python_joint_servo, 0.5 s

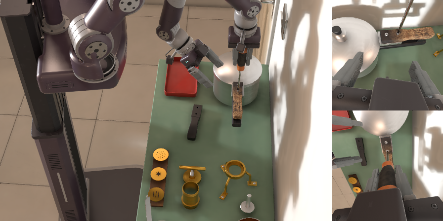R joints -15 40 24 75 0 41 -67, 509 -74 294, 0 0 -100, 99 -14 0, 30. L joints -29 51 42 100 1 -60 0, 434 -11 177, 66 -35 -67, -47 -88 -1, 94. Torso joints 967. Base. Camera 185 -1315 1534, 4 65 -76, 100 -9 -2
right.servo_j([-0.254, 0.691, 0.423, 1.315, -0.005, 0.713, -1.172])
right.gripper.move(0.030)
left.servo_j([-0.499, 0.882, 0.731, 1.739, 0.013, -1.047, -0.006])
left.gripper.move(0.094)
torso.move(0.967)
base.move(0.000, 0.000, 0.000)

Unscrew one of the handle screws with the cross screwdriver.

right.servo_j([-0.249, 0.696, 0.425, 1.310, -0.002, 0.709, -2.142])
right.gripper.move(0.021)
